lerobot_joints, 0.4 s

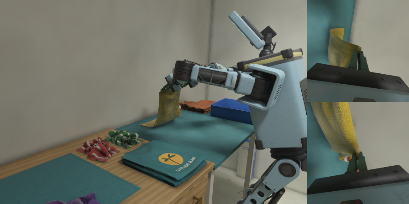R joints 103 27 -83 95 -144 77 -18, 660 -109 1082, 80 -1 -60, 60 0 80, 6. L joints 120 29 -104 98 44 -66 -6, 656 122 1084, 80 1 -60, 60 1 80, 5. Torso joints 467. Base. Camera -260 1378 1381, 60 -76 -24, -78 -63 2
{"right_j1.pos": 103.3, "right_j2.pos": 27.2, "right_j3.pos": -82.6, "right_j4.pos": 95.4, "right_j5.pos": -144.2, "right_j6.pos": 76.5, "right_j7.pos": -18.3, "right_grip.pos": 6, "left_j1.pos": 119.6, "left_j2.pos": 29.0, "left_j3.pos": -104.0, "left_j4.pos": 97.6, "left_j5.pos": 44.5, "left_j6.pos": -65.9, "left_j7.pos": -5.7, "left_grip.pos": 5, "t1.pos": 466.7, "forward.pos": 0.0, "left.pos": 0.0, "turn_left.pos": 0.0}

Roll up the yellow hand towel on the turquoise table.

{"right_j1.pos": 99.4, "right_j2.pos": 29.9, "right_j3.pos": -84.0, "right_j4.pos": 104.3, "right_j5.pos": -144.8, "right_j6.pos": 80.8, "right_j7.pos": -13.5, "right_grip.pos": 6, "left_j1.pos": 116.1, "left_j2.pos": 31.7, "left_j3.pos": -104.9, "left_j4.pos": 106.8, "left_j5.pos": 41.8, "left_j6.pos": -70.0, "left_j7.pos": 0.0, "left_grip.pos": 4, "t1.pos": 466.7, "forward.pos": 0.1, "left.pos": -0.1, "turn_left.pos": 0.0}
